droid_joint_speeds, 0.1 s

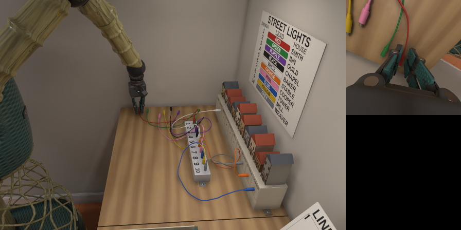R joints 134 -12 31 101 -23 -35 -40, 666 143 34, 0 3 -100, -100 2 0, 16. Torso joints 558. Base. Camera 483 -939 718, 27 79 -55, 95 -32 1

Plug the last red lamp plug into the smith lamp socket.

[-0.04, -0.01, -0.02, -0.03, -0.01, 0.01, 0.00, 0.85, 0.000, 0.000, 0.000, 0.00]
